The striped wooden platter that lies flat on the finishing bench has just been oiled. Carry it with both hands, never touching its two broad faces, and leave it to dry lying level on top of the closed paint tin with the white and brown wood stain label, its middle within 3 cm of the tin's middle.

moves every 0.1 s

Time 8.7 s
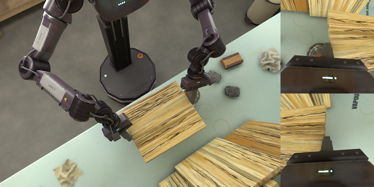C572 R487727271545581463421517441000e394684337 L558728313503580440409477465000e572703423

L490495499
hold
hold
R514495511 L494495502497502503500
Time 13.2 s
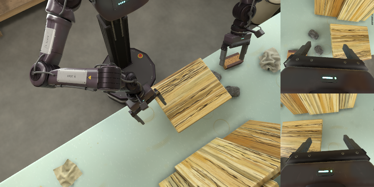C572 R513710296549580466425520437110e409678327 L602711354502579438411474464110e595679467

hold
hold
hold
hold
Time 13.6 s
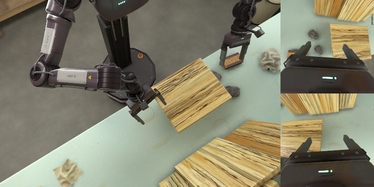C572 R513710296549580466425520437110e409678327 L602711354502579438411474464110e595679467

done
